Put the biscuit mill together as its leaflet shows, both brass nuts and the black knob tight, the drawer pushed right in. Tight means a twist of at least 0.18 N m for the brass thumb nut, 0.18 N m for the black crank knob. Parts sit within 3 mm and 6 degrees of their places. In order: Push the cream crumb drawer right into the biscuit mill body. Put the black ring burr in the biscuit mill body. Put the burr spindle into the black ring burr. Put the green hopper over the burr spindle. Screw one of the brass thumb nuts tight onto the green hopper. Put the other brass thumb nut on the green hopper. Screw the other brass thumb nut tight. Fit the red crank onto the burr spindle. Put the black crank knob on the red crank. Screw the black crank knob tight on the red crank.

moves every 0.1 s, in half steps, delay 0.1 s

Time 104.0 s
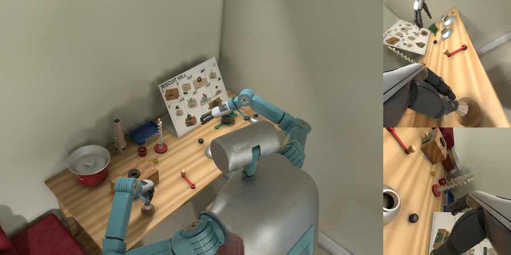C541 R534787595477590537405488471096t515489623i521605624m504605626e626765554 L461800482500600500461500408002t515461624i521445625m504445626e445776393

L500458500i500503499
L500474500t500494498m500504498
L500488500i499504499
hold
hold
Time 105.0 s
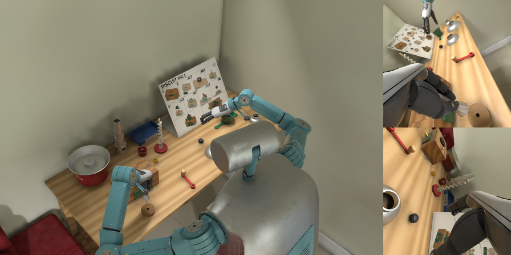C541 R534787595477590537405488471096t515489623i521605624m504605626e626765554 L460786484500600501461501408001t515461624i521445625m504445626e443770399

L466426561504500500500
L458442574504500500500
L453464582506500499500
L455492578
L459516569505500502500
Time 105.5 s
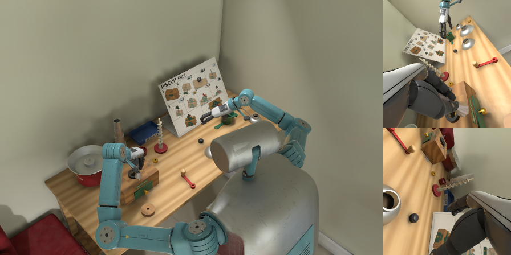C541 R534787595478590537405488471096t515489623i521605624m504605626e626765554 L450771501502600504461505408001t515461624i521445625m504445625e442762418

L469534553
L478540536
L488534520
L495522507
L500510500
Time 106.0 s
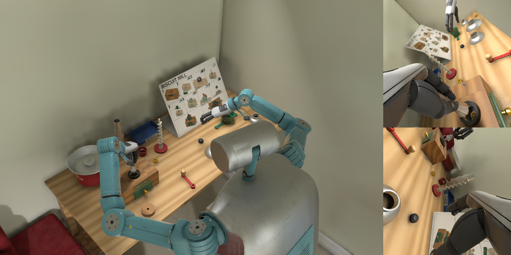C541 R534787595477590537405488471096t515489623i521605624m504605626e626765554 L443778513502600506461507408001t515461624i521445625m504445625e445762427

hold
L500500500
hold
hold
L500502500
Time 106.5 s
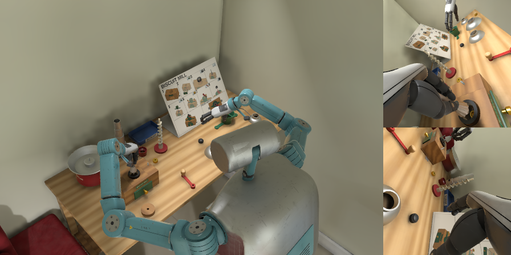C541 R534787595477590537405488471096t515489623i521605624m504605626e626765554 L443779513501600507461507408001t515461624i521445625m504445625e445763427

L500506500502500499500
L500514500
L500516500502500499500
L500516500
L500514500501500497500
